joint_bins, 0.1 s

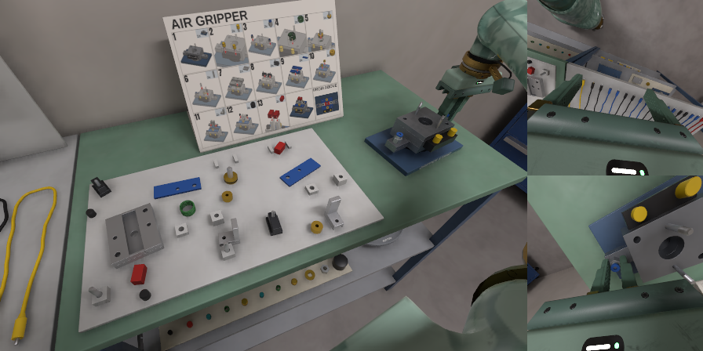R joints 55 72 -26 51 109 -120 25, 415 -698 924, 1 1 -100, 23 97 1, 18. L joints 37 146 -23 131 162 -86 32, 268 411 1123, 0 0 -100, 0 100 0, 110. Torso joints 284. Base. Head -29 49. Camera 156 -37 1317, 58 -32 -75, -48 -88 0

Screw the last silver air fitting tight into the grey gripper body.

130 129 125 128 129 129 169 1 128 128 128 128 128 128 128 255 128 128 128 128 128 128
